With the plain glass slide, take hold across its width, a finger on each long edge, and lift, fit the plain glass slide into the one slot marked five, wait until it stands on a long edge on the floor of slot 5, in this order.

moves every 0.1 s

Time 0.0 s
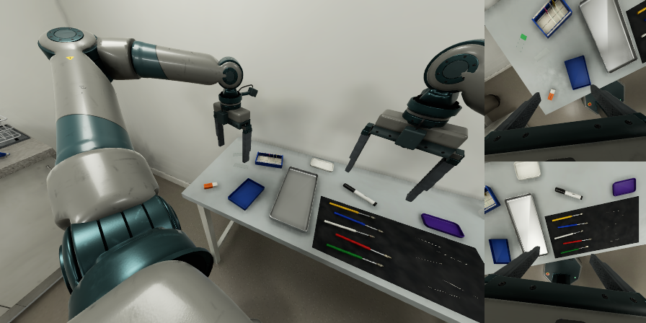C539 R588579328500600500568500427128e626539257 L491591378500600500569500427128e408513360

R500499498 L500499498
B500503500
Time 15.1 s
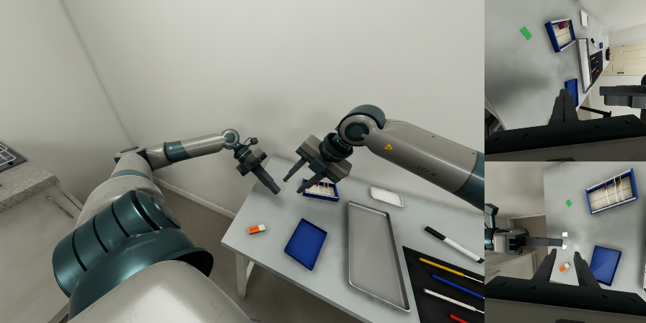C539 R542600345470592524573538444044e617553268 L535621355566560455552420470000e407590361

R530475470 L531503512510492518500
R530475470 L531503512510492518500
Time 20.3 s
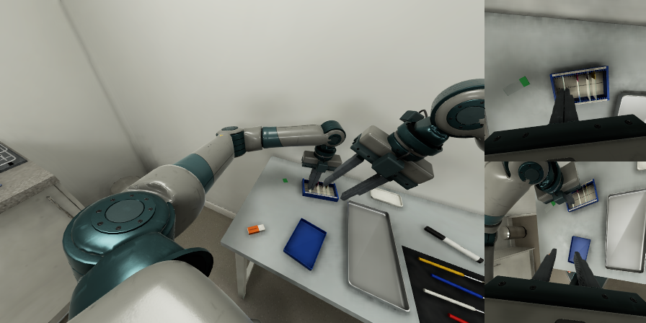C539 R561585327470593523573538444044e633545248 L573636374500600500597500476000e489579377

hold
L500499499
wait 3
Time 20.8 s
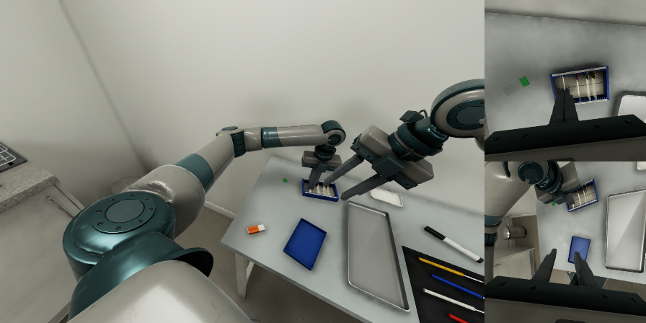C539 R561585327470593523573538444044e633545248 L573636374500600500597500476000e489579377

hold
hold
L499499499500500500514
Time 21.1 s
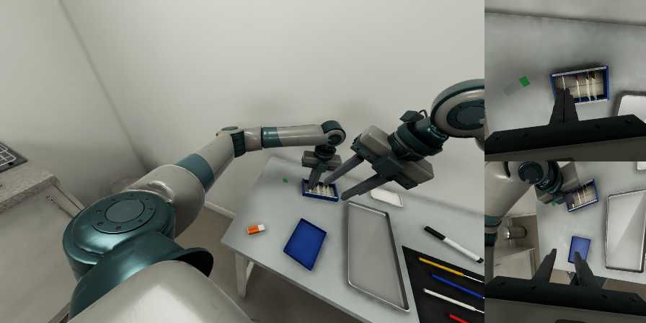C539 R561585327470593523573538444044e633545248 L573636374500600500597500476001e489579377

L499499499500500500509
hold
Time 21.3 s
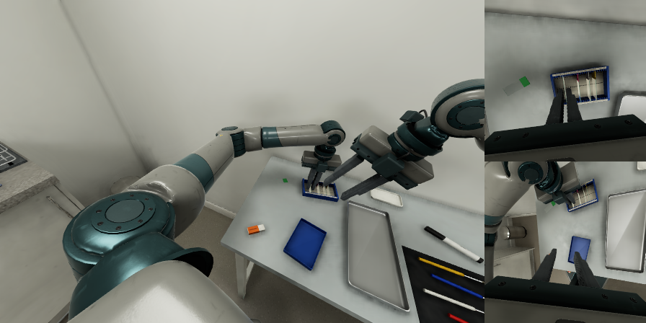C539 R561585327470593523573538444044e633545248 L573636374500600500597500476008e489579377

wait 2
L500496499
L500492499
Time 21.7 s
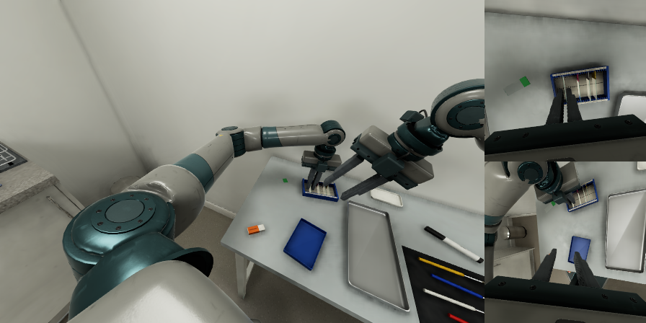C539 R561585327470593523573538444044e633545248 L573636374500600500597500476008e489579377

L500483499
L500474498
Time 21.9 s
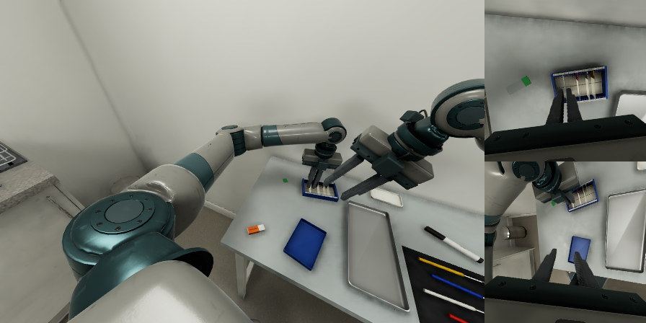C539 R561585327470593523573538444044e633545248 L573633374500600500597500476008e489578377

L500462498e506478503
L500453498500500500540e505465505
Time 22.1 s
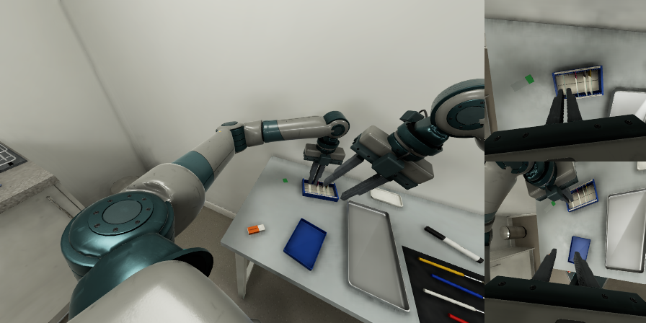C539 R561585327470593523573538444044e633545248 L573626374500600500597500476013e490575378

L500451499500500500540e505458505
L500455499500500500531e503458504
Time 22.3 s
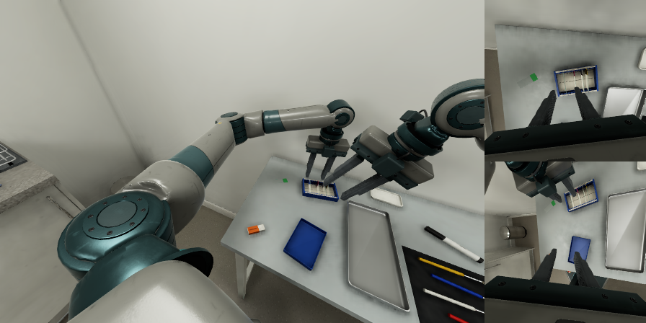C539 R561585327470593523573538444044e633545248 L573619374500600500597500476048e490567379

L499468499
L499483499
